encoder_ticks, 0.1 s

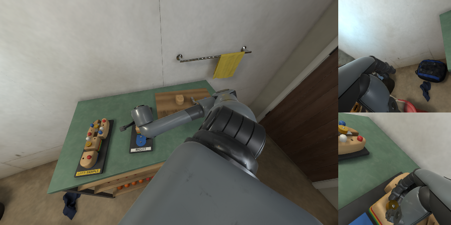R joints 8 66 -43 136 12 -83 90, 452 -242 89, 0 1 -100, 91 -42 0, 16, tips 17 31 123, 25 63 125, 6 63 124, -14 42 57. L joints -10 63 45 133 75 -98 20, 414 443 357, 0 0 -100, -100 0 0, 96, tips 17 13 122, 29 -106 123, 6 -107 125, -18 -107 121. Torso joints 659. Base. Head -52 50. Camera 97 -61 630, 39 -51 -77, -79 -61 0
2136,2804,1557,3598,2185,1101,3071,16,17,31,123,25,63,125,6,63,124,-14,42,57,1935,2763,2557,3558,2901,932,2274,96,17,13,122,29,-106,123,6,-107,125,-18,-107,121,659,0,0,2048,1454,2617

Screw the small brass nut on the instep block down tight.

2201,2700,1518,3559,2172,884,3234,1,21,54,115,24,50,120,6,53,120,-13,42,57,1937,2764,2559,3558,2903,930,2275,96,17,13,122,29,-106,123,6,-107,125,-18,-107,121,658,0,0,2048,1454,2617
